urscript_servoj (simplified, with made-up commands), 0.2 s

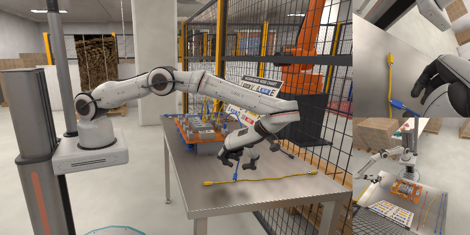R joints 38 66 43 -110 -137 51, 589 -324 938, 21 21 -96, -73 68 -1, 16, tips 24 40 155, 25 94 157, 9 62 105, -14 57 94, -30 55 85. Torso joints 588. Base. Camera 123 -958 1368, 30 91 -28, 95 -32 -1
servoj([0.6584, 1.1469, 0.7429, -1.9278, -2.3965, 0.8929])
rq_move(224)
set_thumb([0.024, 0.040, 0.155])
set_index([0.025, 0.094, 0.157])
set_middle([0.009, 0.062, 0.105])
set_ring([-0.014, 0.057, 0.094])
set_little([-0.030, 0.055, 0.085])
set_torso([0.588])
set_base([0.000, 0.000, 0.0000])

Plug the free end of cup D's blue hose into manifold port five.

servoj([0.6678, 1.1522, 0.7915, -1.9675, -2.3133, 0.7966])
set_middle([0.009, 0.061, 0.105])
